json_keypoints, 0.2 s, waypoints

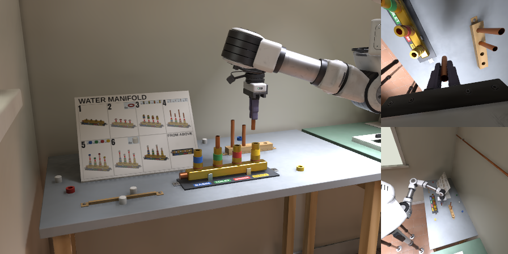R 667 -102 1006, 1 -1 -100, 78 -62 1, 14. Base. Camera -32 1021 1292, 65 -72 -24, -75 -66 -2
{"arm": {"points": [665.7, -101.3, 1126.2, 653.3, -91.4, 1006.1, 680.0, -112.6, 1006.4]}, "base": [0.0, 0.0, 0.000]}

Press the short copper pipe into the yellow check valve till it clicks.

{"arm": {"points": [642.2, -58.4, 1140.5, 634.5, -52.7, 1020.5, 650.1, -65.1, 1020.6]}, "base": [0.0, 0.2, 0.000]}
